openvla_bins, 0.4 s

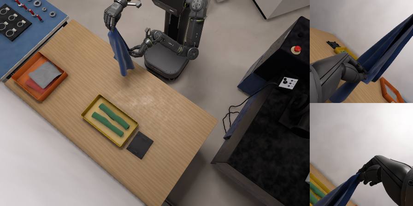R -205 -357 930, -30 76 58, -36 47 -81, 0, tips 12 40 104, 19 45 106, 3 39 106, -11 38 102, -23 40 92. L -157 -316 1197, -99 12 12, -8 -96 28, 0, tips 13 -32 105, 18 -41 105, 3 -38 106, -11 -38 102, -24 -40 92. Base. Camera 2095, 0 -28 -96

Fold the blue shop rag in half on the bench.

128 128 128 128 128 128 0 128 128 128 128 128 128 128 128 128 128 128 128 128 128 128 128 129 127 128 128 128 0 128 128 128 128 128 128 128 128 128 128 128 128 128 128 128 128 128 128
